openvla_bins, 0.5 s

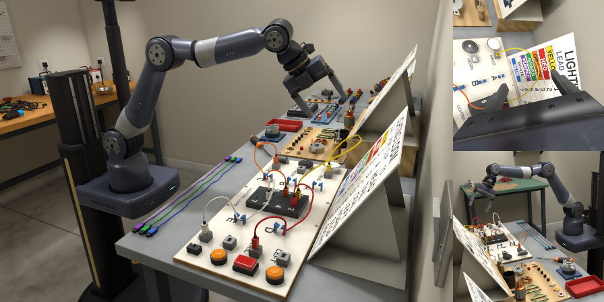R 267 -126 893, 62 74 26, 72 -41 -55, 92. Base. Camera 511, -6 -93 -37

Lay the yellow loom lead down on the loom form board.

152 174 112 159 184 107 68 128 128 128
